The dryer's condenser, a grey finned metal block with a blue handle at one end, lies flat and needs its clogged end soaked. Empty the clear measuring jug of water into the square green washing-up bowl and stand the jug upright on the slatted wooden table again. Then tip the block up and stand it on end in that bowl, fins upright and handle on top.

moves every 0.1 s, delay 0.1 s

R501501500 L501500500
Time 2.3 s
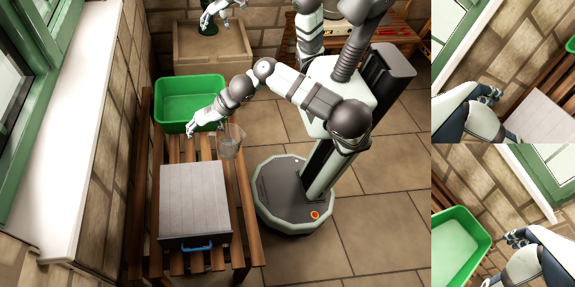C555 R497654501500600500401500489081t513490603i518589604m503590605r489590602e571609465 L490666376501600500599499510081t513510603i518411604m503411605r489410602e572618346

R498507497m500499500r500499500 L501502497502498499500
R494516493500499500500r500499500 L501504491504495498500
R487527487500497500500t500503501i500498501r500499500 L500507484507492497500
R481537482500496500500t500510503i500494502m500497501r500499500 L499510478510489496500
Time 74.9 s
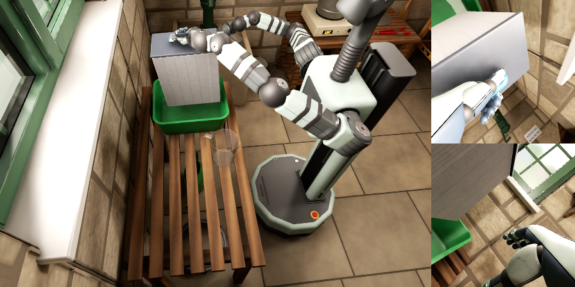C555 R485705541445582484421443478081t512490603i518589604m503589605r489590602e599693554 L462641483457469585514405472000t558421566i519451574m504454573r490456571e542647397

L500529500e492519492
L500531501e494520494
L500530502e495519495
Re499503501 L500527501e497517497
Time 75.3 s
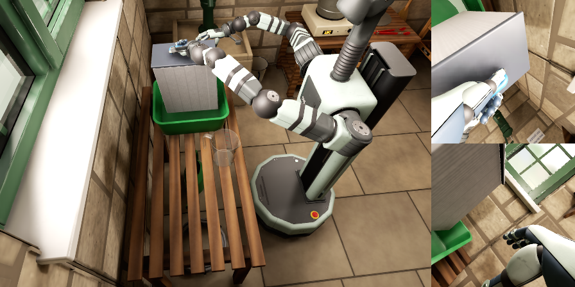C555 R485705541445582484421443478081t512490603i518589604m503589605r489590602e599692554 L460655484458469585514405472000t558421566i519451574m504454573r490456571e538656393

L500524500e498514499
L500520501e499512500
L501515500e500509500
L503514500e500508499
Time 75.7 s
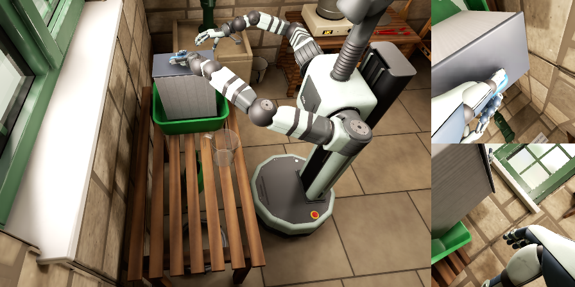C555 R485705541445582484421443478081t512490603i518589604m503589605r489590602e599692554 L459667485458469585514405472000t558421566i519451574m504454573r490456571e535663391

L504509500e500505497
L505507499e500503497
L506508498e500502496
Re499501501 L506507499e499504493
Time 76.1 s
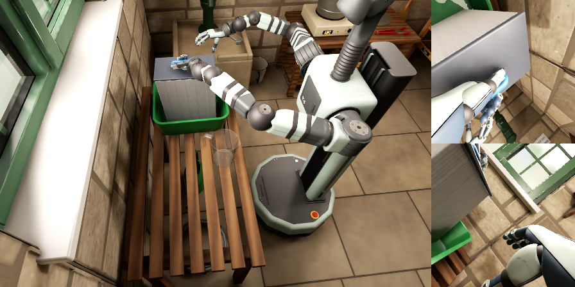C555 R486705541445582484421443478081t512490603i518589604m503589605r489590602e599692554 L460672485458469585514405472000t558421566i519451574m504454573r490456571e535667390

Re499499501 L505507499e498505494
L505507499e500503496
Le500501497
hold
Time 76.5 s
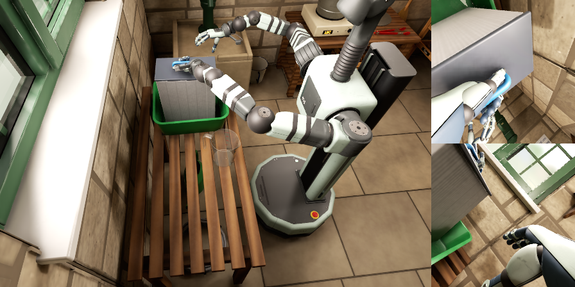C555 R485705541445582484421443477081t512490603i518589604m503589605r489590602e599693554 L462674485458469585514405472000t558421566i519452574m504454573r490457571e534668388

Lm500500499
hold
hold
hold
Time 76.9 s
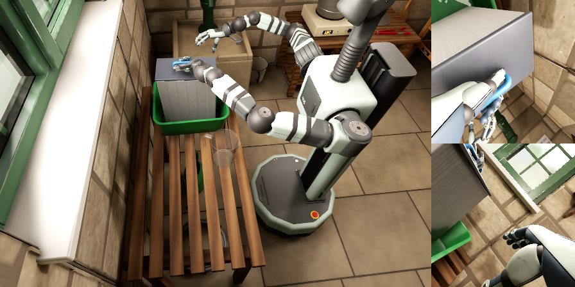C555 R486705541445582484421443478081t512490603i518589604m503589605r489590602e599693554 L462674485458469585513405472000t558421566i519452574m504455572r490457571e534668388

hold
hold
hold
hold
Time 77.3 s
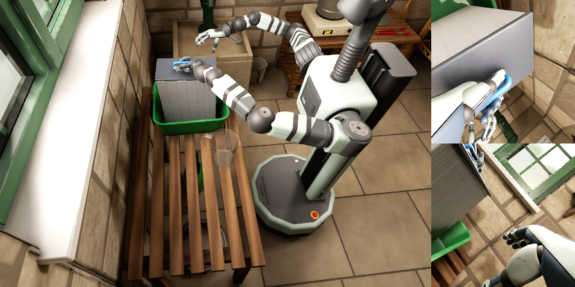C555 R486705541445582484421443478081t512490603i518589604m503589605r489590602e599693554 L462674485458470585513405473000t558421566i519452574m504455572r490457571e534668388

hold
hold
hold
hold
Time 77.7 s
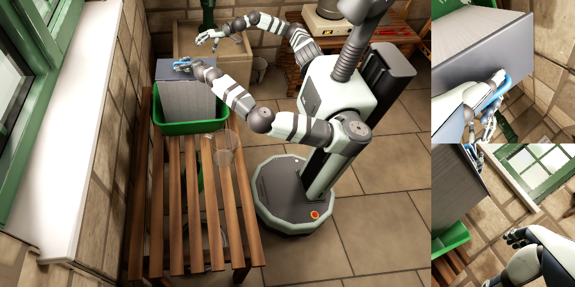C555 R486705541445582484421443478081t512490603i518589604m503589605r489590602e599693554 L462675485458470585513405473000t558421566i519452574m504455572r490457571e534668388

hold
hold
hold
hold
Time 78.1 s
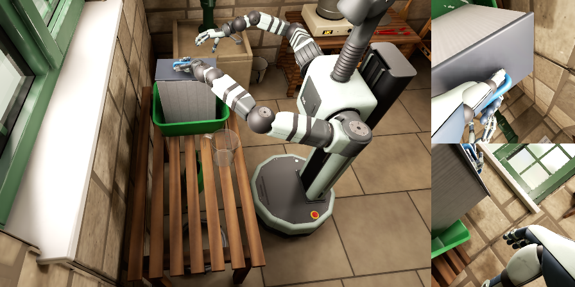C555 R486705541445582484421443478081t512490603i518589604m503589605r489590602e599693554 L462675485458470585513405473000t558421566i519452574m504455572r490457571e534668388

hold
hold
hold
hold
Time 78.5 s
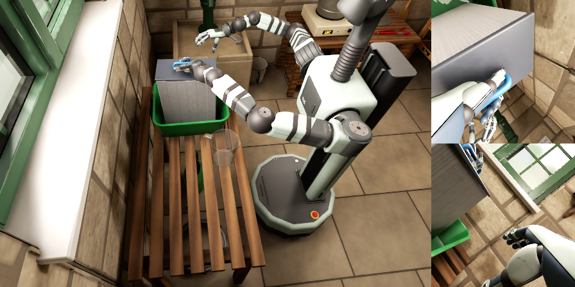C555 R486705541445582484421443478081t512490603i518589604m503589605r489590602e599693554 L462675485458470585513405473000t558421566i519452574m504455572r490457571e534668388

hold
hold
hold
hold
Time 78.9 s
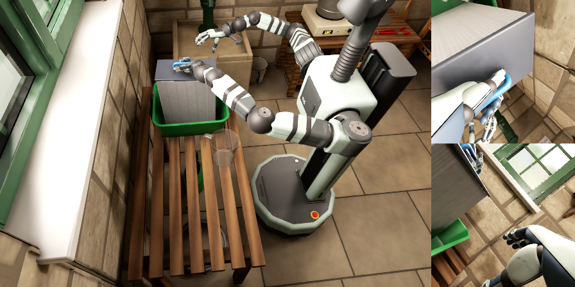C555 R486705541445582484421443478081t512490603i518589604m503589605r489590602e599693554 L462675485457470585513405473000t558421566i519452574m504455572r490457571e534668388

hold
hold
hold
hold
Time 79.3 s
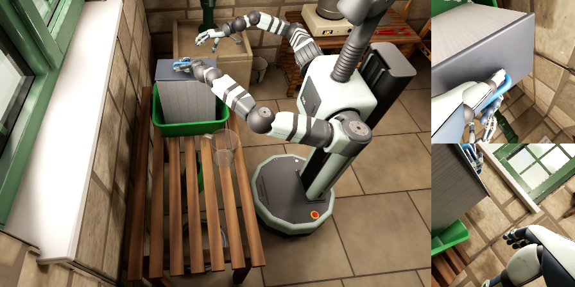C555 R486705541445582484421443478081t512490603i518589604m503589605r489590602e599693554 L462675485458470585513405473000t558421566i519452574m504455572r490457571e534668388

hold
hold
hold
hold
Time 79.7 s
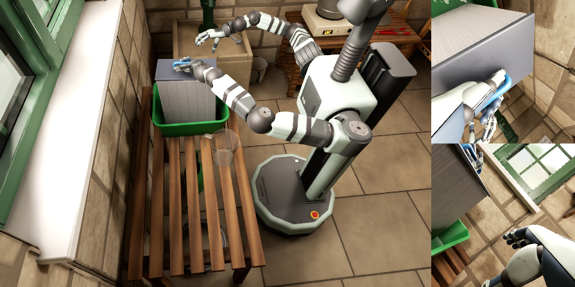C555 R486705541445582484421443478081t512490603i518589604m503589605r489590602e599693554 L462675485458470585513405473000t558421567i519452574m504455572r490457571e534668388

hold
hold
hold
hold
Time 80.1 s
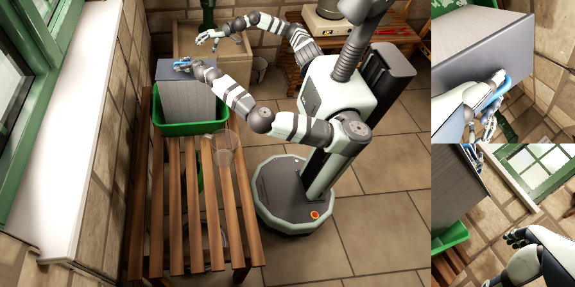C555 R486705541445582484421443478081t512490603i518589604m503589605r489590602e599693554 L462675485458470585513405473000t557421567i519452574m504455572r490457571e534668388

hold
hold
hold
hold
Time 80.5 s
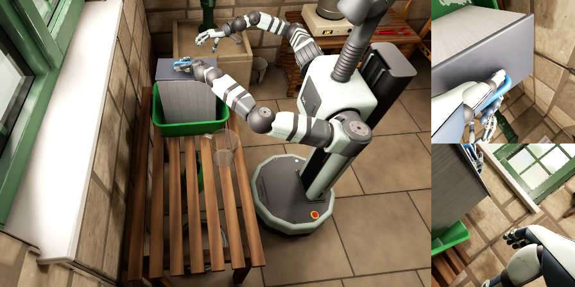C555 R486705541445582484421443478081t512490603i518589604m503589605r489590602e599693554 L462675485458470585513405473000t557421567i519452574m504455572r490457571e534668388

hold
hold
hold
hold
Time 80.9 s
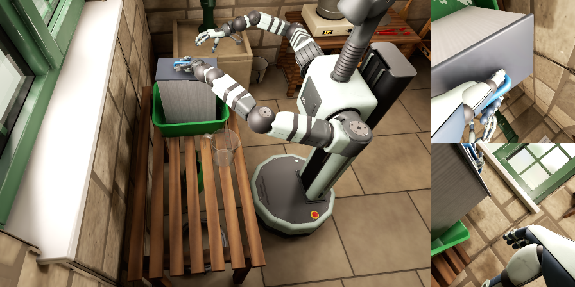C555 R486705541445582484421443478081t512490603i518589604m503589605r489590602e599693554 L463675486458470585513405473000t557421567i519452574m504455572r490457571e534668388

hold
hold
hold
L499502498500500500500
